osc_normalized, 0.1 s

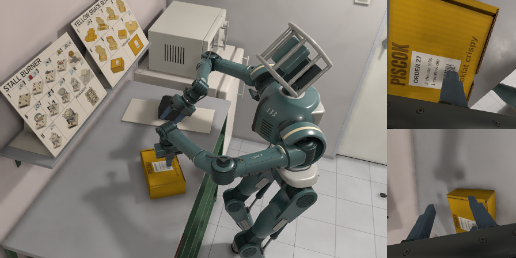R 495 -163 188, 65 5 -76, -76 -9 -65, 60. L 512 1 81, -5 -11 -99, -99 -11 6, 0. Base. Camera 667 1218 1308, -16 -75 -64, -99 16 5

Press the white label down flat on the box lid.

[0.000, 0.000, 0.000, 0.000, 0.000, 0.000, -0.09, -0.001, 0.009, 0.078, 0.005, 0.004, 0.001, 1.00, 0.000, 0.000, 0.000]
